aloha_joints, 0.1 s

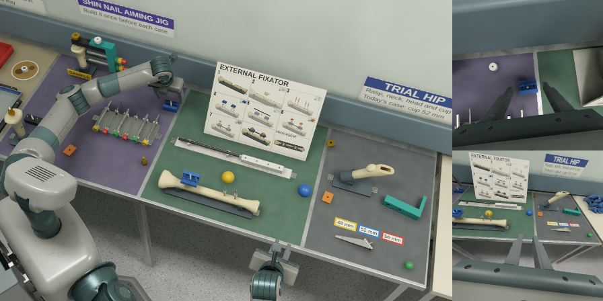R joints 36 77 -21 129 -104 61 19, 582 -354 232, 67 36 -64, 47 -88 0, 26. L joints 60 44 -45 86 -130 102 62, 722 431 71, 23 18 -96, 60 -80 0, 81. Torso joints 649. Base. Camera 15 -658 1635, 39 40 -83, 78 -63 6
[1.043, 0.760, -0.785, 1.498, -2.278, 1.784, 1.079, 0.64, 0.625, 1.335, -0.367, 2.256, -1.820, 1.068, 0.335, 0.20, 0.649, 0.000, 0.000, 0.000]

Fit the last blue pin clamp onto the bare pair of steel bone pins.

[1.039, 0.759, -0.786, 1.498, -2.279, 1.780, 1.080, 0.64, 0.625, 1.335, -0.367, 2.256, -1.820, 1.068, 0.335, 0.20, 0.649, 0.000, 0.000, 0.000]
